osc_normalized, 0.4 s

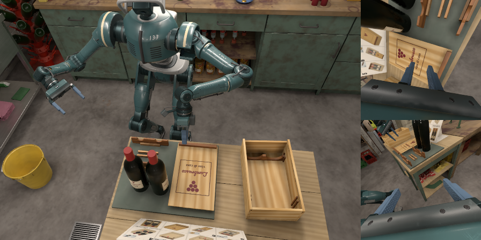R 464 -261 171, 29 82 -50, 94 -33 0, 110. L 498 323 147, 43 13 -89, -88 -15 -45, 32. Base. Camera 1136 562 1158, -57 -23 -79, -30 95 -5

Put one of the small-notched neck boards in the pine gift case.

[0.000, 0.000, 0.000, 0.000, 0.000, 0.000, -1.00, -0.040, -0.579, -0.089, -0.088, 0.302, -0.014, 0.41, 0.000, 0.000, 0.000]
